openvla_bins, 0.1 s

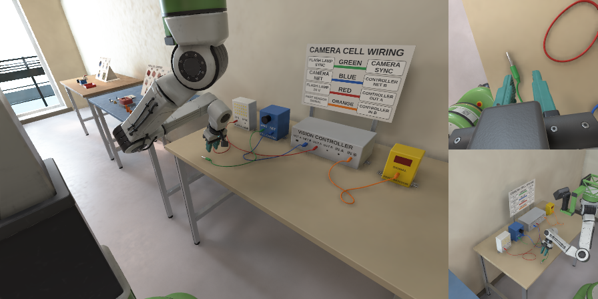R -58 -10 1059, -19 60 78, 81 -36 47, 28. Base. Camera 595, -8 -86 -51

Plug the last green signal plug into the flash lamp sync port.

125 130 127 127 124 126 76 128 128 128
